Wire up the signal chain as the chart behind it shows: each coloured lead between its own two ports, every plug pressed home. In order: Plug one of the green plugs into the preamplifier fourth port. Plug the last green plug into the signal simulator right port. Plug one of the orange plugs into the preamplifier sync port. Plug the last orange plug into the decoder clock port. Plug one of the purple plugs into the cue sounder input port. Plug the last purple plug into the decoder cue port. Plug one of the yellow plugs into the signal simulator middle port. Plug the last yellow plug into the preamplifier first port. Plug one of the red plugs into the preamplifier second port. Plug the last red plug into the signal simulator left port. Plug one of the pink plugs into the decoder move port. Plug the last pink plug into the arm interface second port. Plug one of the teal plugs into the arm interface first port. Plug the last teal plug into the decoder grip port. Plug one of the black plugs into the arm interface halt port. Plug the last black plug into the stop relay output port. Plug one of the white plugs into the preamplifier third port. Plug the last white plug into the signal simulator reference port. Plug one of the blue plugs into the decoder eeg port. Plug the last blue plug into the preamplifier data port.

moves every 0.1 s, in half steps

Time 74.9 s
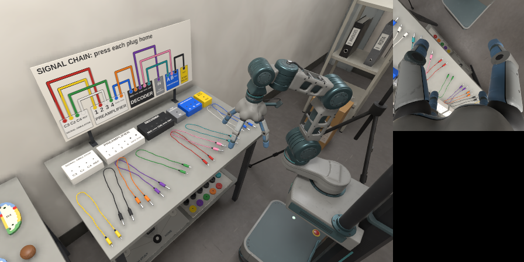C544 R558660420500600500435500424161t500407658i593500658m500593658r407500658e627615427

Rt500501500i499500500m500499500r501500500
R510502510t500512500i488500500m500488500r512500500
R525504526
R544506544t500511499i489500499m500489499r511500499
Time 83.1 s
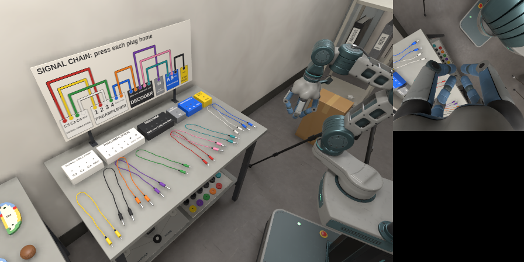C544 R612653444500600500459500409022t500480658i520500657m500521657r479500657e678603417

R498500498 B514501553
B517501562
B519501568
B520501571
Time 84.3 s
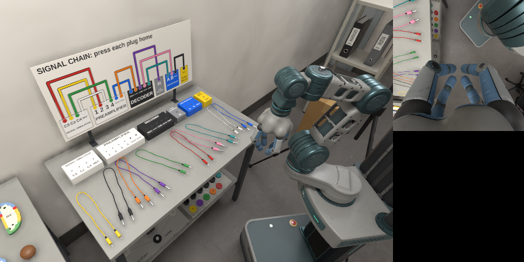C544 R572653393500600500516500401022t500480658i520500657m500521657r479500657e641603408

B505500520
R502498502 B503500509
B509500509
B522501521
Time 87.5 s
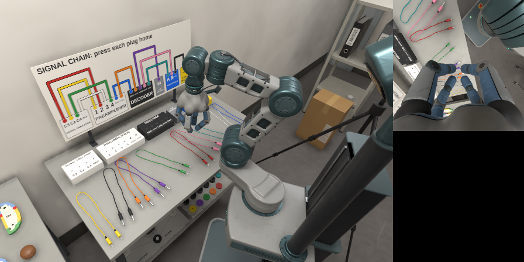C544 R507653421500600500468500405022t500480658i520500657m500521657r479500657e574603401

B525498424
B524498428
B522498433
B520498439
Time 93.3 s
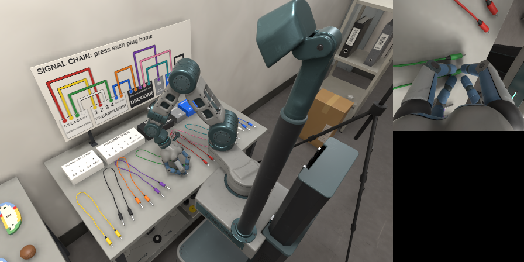C544 R499733427547586481531464412021t500481657i520500657m500521657r481500657e498612436

hold
Rr498500501
Rt500501500i495500498m500495498r503500499
Rt500507496i486500493m500486493r512500494
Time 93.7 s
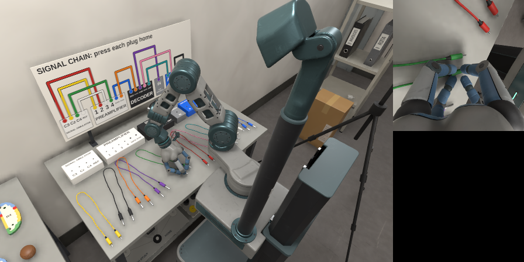C544 R498733427547586482531464412018t500482657i518500657m500518657r482500656e499612435

Rt500513493i479500488m500479488r520500489
Rr519500490
Rt500506498i495500498m500495498r511500495
R500500500t500502500i500500501m500500501r505500498
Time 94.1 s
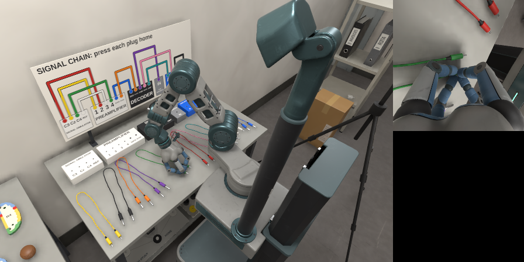C544 R499733427547586482531464412008t500484656i510500653m500511653r485500655e498612435

Rt500506498i495500498m500495498r510500495
Rt500511494i487500493m500487493r518500490
Rt500514492i482500489m500482489r522500486
Rt500510495i489500494m500489494r516500491
Ri489500494m500489494r516500491
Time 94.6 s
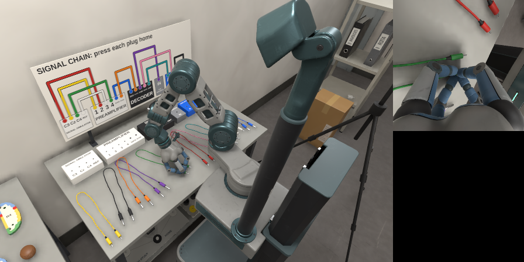C544 R498733427547586482531464412006t500485655i509500653m500510653r486500655e498612435

hold
hold
R491482502502502500500
R478462508508504502500
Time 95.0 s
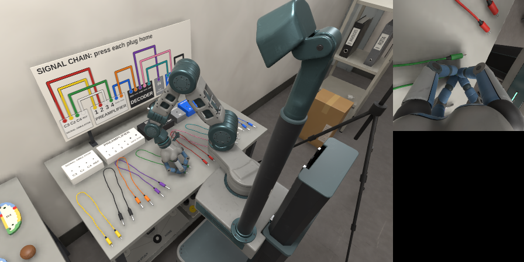C544 R498732427547586482530465412007t500484655i509500653m500510653r486500655e499611435

R452450517525512507500
R428448524542518513500t500513493i485500490m500484490r520500488
R415454527553524519500t500515492i481500487m500480487r523500486
R412460529560526527500t500518490i477500484m500477484r527500482
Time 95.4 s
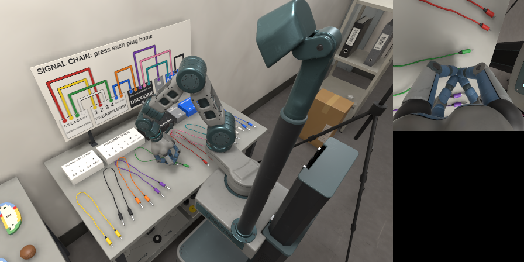C544 R484722432538593500521491403005t500485655i509500653m500510653r487500655e505605428

R415466527563524533500t500520487i474500480m500474480r530500478
R419470524561520539500t500523485i471500477m500471477r533500474
R424474523558516545500t500524484i470500475m500469475r534500472
R428476524553514548500
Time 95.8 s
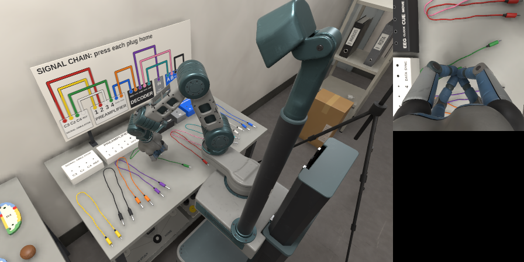C544 R467716439515592535501536407005t500485655i508500653m500509653r488500654e505603416

R428476524551510551500
R428478524548504555500
R425478525543498558500
R422478531539494559500
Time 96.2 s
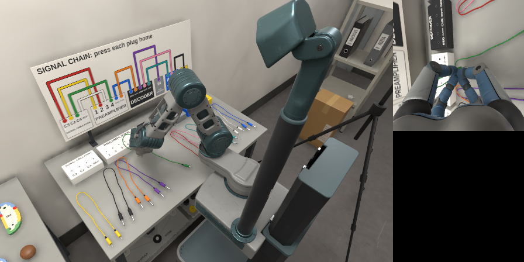C544 R451710445485576563478560423006t500485655i508500653m500509653r489500654e500606406

R417482538533490560500
R410490543529486559500
R418512549522486550500
R433536547515486536500
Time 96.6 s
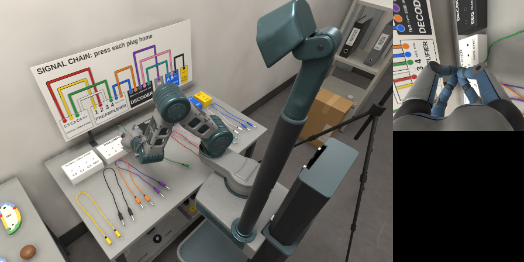C544 R432708454455550574459562433005t500485655i508500653m500509653r489500654e487616400

R460550535
R484548517503496507500
R497530505
Rt500523485i473500478m500472478r531500476
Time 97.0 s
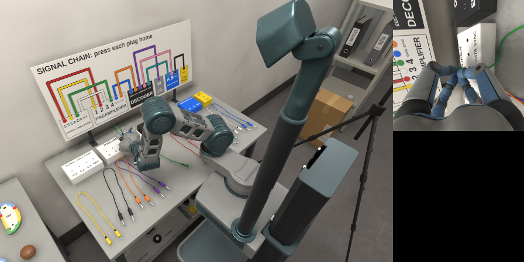C544 R427717459449544574456561434005t500485655i508500653m500509653r489500654e478628400

Rt500518489i479500485m500478485r524500483
Rt500512493i487500491m500486491r517500489
Rt500510495i490500494m500489494r513500492
R498500500497502505500
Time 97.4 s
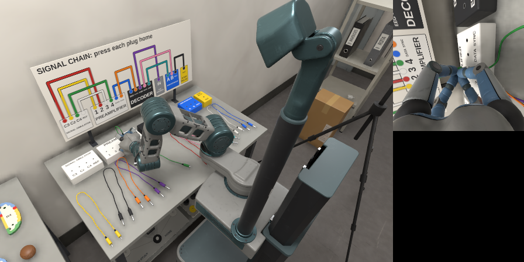C544 R427717459448543574456561434006t500485655i509500653m500510653r488500655e478628400

R496502501489510516500
R496504501488512518500
R498506502494506511500t500511494i487500492m500486491r516500490
R500508500i488500492m500487492r515500491
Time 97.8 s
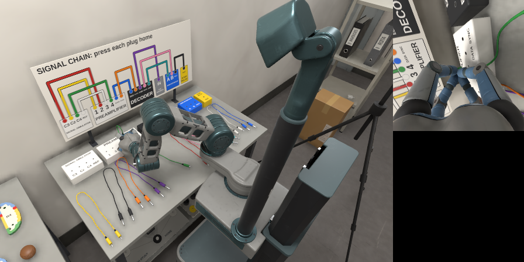C544 R426718459448543574447552433007t500485655i509500653m500510654r488500655e478629400

R502510500t500511495i488500493m500488493r514500492
R500510500
R500512500
R500510500
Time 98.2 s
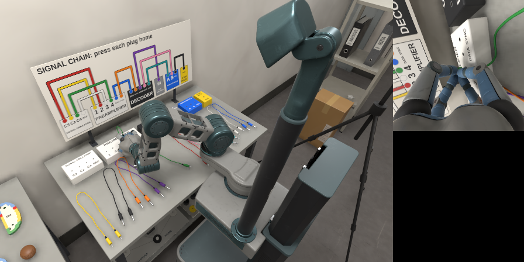C544 R426720459448543574447552433007t500485656i509500653m500510654r488500655e477631399

hold
Rt500514492i484500490m500483489r519500488
Rt500517490i480500486m500479486r523500484
Rt500520488i477500483m500476483r527500481
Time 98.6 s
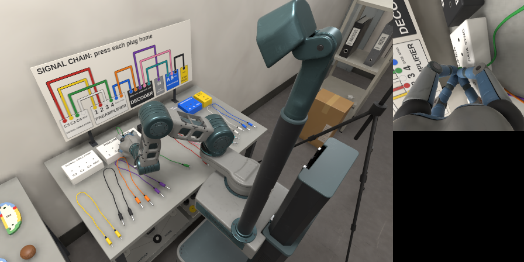C544 R426720459448543574447552433006t500485656i508500653m500510654r488500655e476632399

Rt500523485i472500478m500471478r532500476
R500506500t500526483i469500475m500468474r535500472
R500508500
Ri470500475
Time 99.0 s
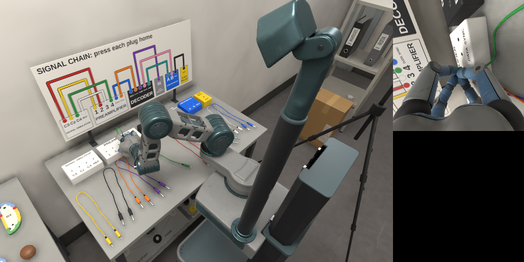C544 R426720459448542574447552433006t500484656i507500653m500509653r489500655e476632399

R502508502
hold
hold
R502506500
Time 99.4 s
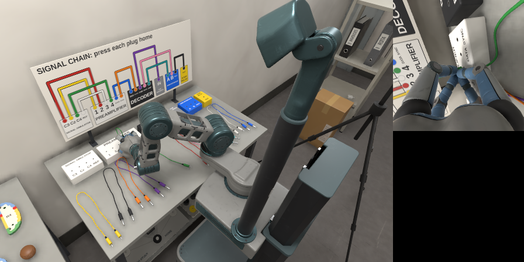C544 R426721459448542574447552433006t500484656i507500653m500509653r489500655e476632399

R502508500
R502512498
R502514498r534500472
Rt500519488i479500484m500477483r526500481
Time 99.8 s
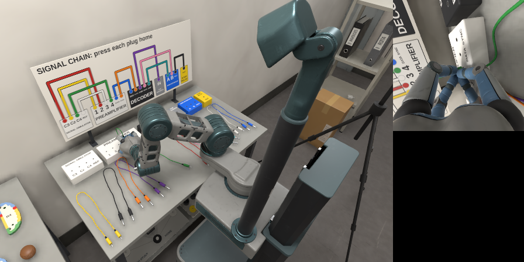C544 R426721459448542574447552433006t500484656i507500653m500509653r489500655e475633398

R502510500t500506497i497500498m500495497r507500496
R502504500t500496501i512500504m500509503r492500502
R502496502495500495500t500494502i514500505m500511504r490500503
R500484508480496479500t500494502i516500505m500508503r489500503
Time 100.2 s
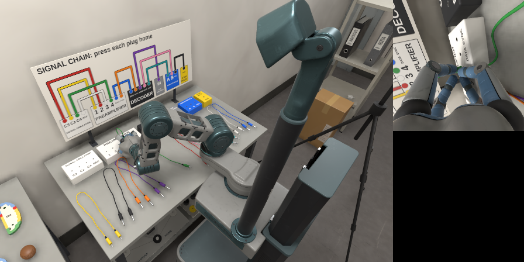C544 R426721459449546573449552431019t500480657i513500654m500518656r482500657e476631399

R501476515463492462500t500495502i516500506r495500502
R498476518454490456500i513500505
R493478515452486453500t500505500i498500501m500496500r505500500
R492480511452486453500t500507499i492500499m500495500
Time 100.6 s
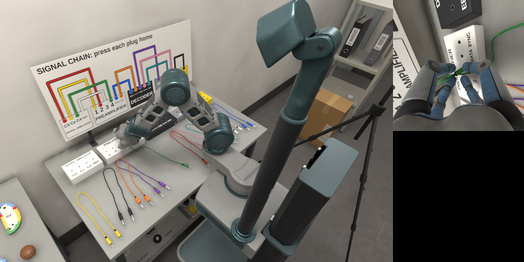C544 R426717461465579550469541414019t500480658i524500659m500518657r481500658e491612419

R494480511454486456500t500507499i490500498m500495500r506500500
R496486509469490473500t500506500i492500499m500495500r505500500
R497494505t500505500i493500499m500495500r505500500
R500500500496498497500t500505500i494500500m500495500r506500500
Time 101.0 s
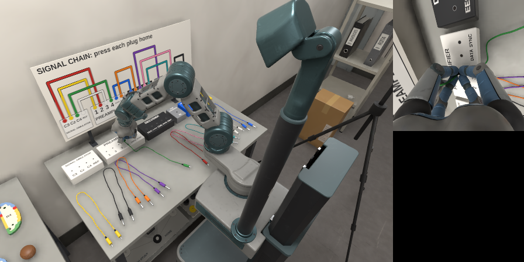C544 R425716462476591534479529407007t500487658i513500658m500513658r486500658e495611428

Rt500501500i494500500m500495500r501500500
R500502500t500500499i494500500m500497500r500500499
R500504500i493500499m500500499
R500510500t500512494i485500491m500485491r517500491
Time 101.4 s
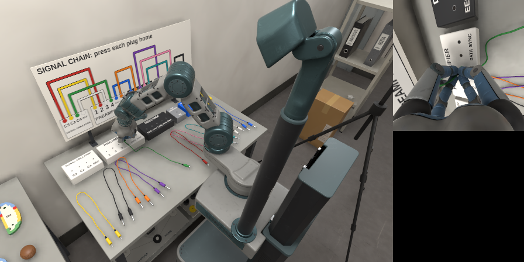C544 R426716462477591533479529406006t500487658i510500659m500511658r485500658e494611428

R500514500t500508497i491500494m500490495r512500495
R502520498t500507497r512500495
R502526498t500508496i491500494m500491495r513500494
R504532499t500509496i490500494m500490494r514500493
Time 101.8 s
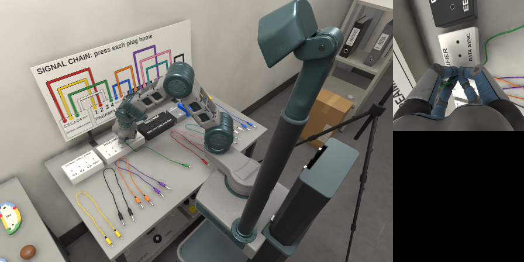C544 R426718462476591534479529407002t500488657i509500657m500509657r486500658e494611428

R502534498i489500494m500489494r515500493
R502528498t500510495i488500493m500488494r517500492
R502528498t500511495i487500493m500487494r518500491
Rt500512494i486500492m500486493r519500490
Rt500513493i484500491m500484491r520500489
Rt500514493i483500490m500483490r521500488
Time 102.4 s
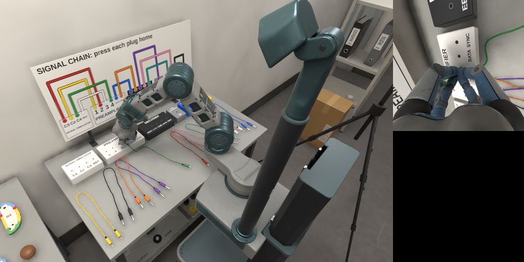C544 R426718461475591534479529407002t500488658i508500656m500508656r486500658e493612428

Rt500515492i483500490m500483490r523500487
R502518500498500498500t500512493i485500491m500485491r520500488
R500506500t500504496i495500496m500495496r510500494
R500498500500500500500t500495499i507500500m500507500r498500498
R498494500t500492500i512500501m500512501r493500499
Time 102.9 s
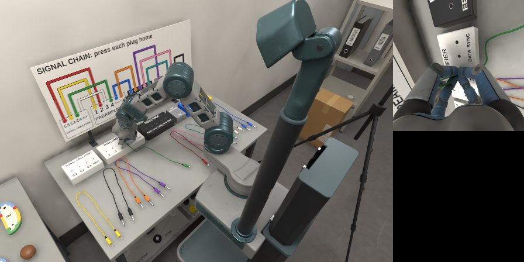C544 R426718462475591534479529407005t500486657i510500656m500510655r485500658e494611428

R501490496t500492501i512500502m500513503
R505488495i507500501m500507502r495500500
R511486486t500499500
R522480474
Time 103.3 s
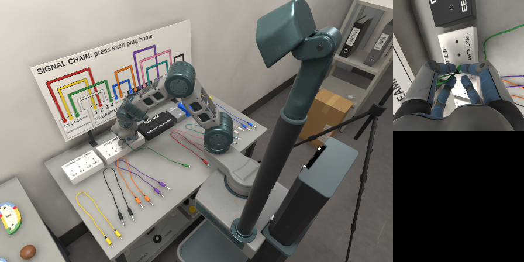C544 R427716460475591534479529407023t500479658i521500657m500521658r479500657e496610427

R534474456496498497500
R549468443494492491500
R569472443488486481500
R592486452479480471500
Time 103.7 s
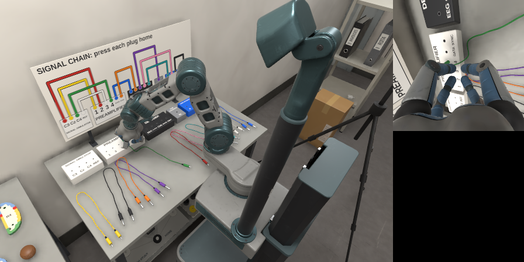C544 R437710449479593529485526405023t500479657i521500657m500521658r479500657e506604424

R607500465473474462500r501500500
R612508472468470457500
R613512476465468454500
R615516479463466452500
